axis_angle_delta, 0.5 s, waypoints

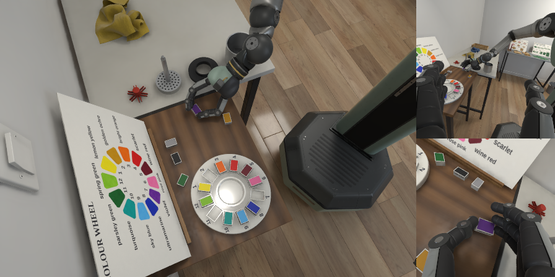R 544 -466 50, 78 -20 -59, 5 -92 39, 21, tips 0 -21 144, 23 18 146, 0 18 146, -23 20 147. L 515 86 327, -24 -97 -7, -97 23 10, 126, tips 0 76 145, 23 -74 147, 0 -74 147, -23 -74 147. Camera 788 -184 748, -27 -26 -93, -69 72 0

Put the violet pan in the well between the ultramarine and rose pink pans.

right position: 3.9 19.3 2.4; rotation: 0.01 -0.01 1.00 32.4; gripper: 1.9; thumb: 0.0 0.2 -0.1; index: 0.0 0.0 0.0; middle: 0.0 0.0 0.0; ring: 0.0 -0.3 -0.1
left position: 0.0 0.0 0.0
